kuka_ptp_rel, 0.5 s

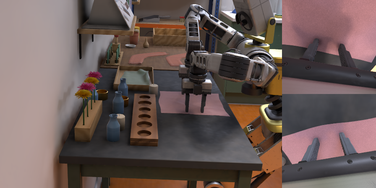R joints 120 13 -111 117 -68 67 -2, 308 -6 813, 0 0 -100, -99 -10 0, 51. L joints 122 61 -116 139 -79 80 -10, 287 205 813, 0 0 -100, -100 -10 0, 51. Torso joints 236. Base. Camera 346 1585 1352, 11 -94 -33, -99 -13 3

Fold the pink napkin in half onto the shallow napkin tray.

R: PTP_REL {A1 -0.04, A2 0.03, A3 0.02, A4 -0.05, A5 0.05, A6 0.03, A7 -0.11}
R: GRIP(45.1)
L: PTP_REL {A1 0.02, A2 -0.16, A3 0.00, A4 0.02, A5 -0.05, A6 0.08, A7 0.13}
L: GRIP(45.5)
